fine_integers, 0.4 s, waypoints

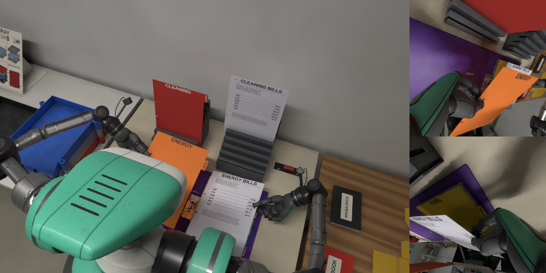R 404 -267 93, -40 91 -1, -13 -6 -99, 0, tips 15 41 124, 25 51 125, 9 52 125, -10 42 57, -21 37 55. L 405 156 194, -42 -90 -9, -36 7 93, 0, tips 15 -42 124, 23 -53 125, 4 -51 124, -10 -40 62, -20 -37 56. Base. Camera -153 -252 1137, 59 20 -78, 35 -94 2
40428,-26671,9303,-15789,-2179,4351,0,1531,4069,12368,2507,5052,12481,882,5228,12451,-1035,4198,5657,-2051,3734,5547,40465,15572,19372,15348,-6455,-537,0,1549,-4178,12370,2343,-5288,12489,440,-5099,12448,-953,-4009,6157,-1986,-3705,5616,0,0,0

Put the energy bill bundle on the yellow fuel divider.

40470,-25835,7837,-16069,-1765,4741,0,1966,7018,10843,1982,3693,11826,454,3886,11708,-1059,4213,5604,-1970,3739,5587,40495,7480,19426,15216,-6636,-64,0,1925,-7060,10847,2076,-3975,11848,509,-3754,11677,-971,-4032,6146,-1923,-3697,5614,3,-6,-1
